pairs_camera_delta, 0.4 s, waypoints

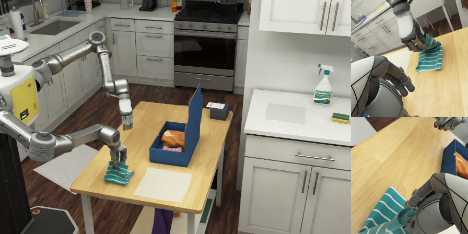R -302 249 2087, -5 95 31, 31 -28 91, 0, tips 18 46 133, 25 61 135, 6 62 134, -11 58 131. L -286 49 2286, 0 89 45, -31 -43 85, 44, tips 14 -21 134, 25 -81 135, 7 -81 135, -11 -81 131. Base. Camera 1245, 0 -89 -45

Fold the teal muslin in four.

R: position x=+10 y=+1 z=+35 rotation rx=-4.2 ry=-0.6 rz=+1.2 thumb thumb_x=+0 thumb_y=+5 thumb_z=-2 index index_x=-1 index_y=-5 index_z=-2 middle middle_x=+0 middle_y=+0 middle_z=+0 ring ring_x=+0 ring_y=+1 ring_z=+0 | L: position x=+0 y=+0 z=+1 grip=+1 thumb thumb_x=+0 thumb_y=+0 thumb_z=+0 middle middle_x=+0 middle_y=+0 middle_z=+0 ring ring_x=+0 ring_y=+0 ring_z=+0 | base forward=+0 left=+0 turn_left=+0.0
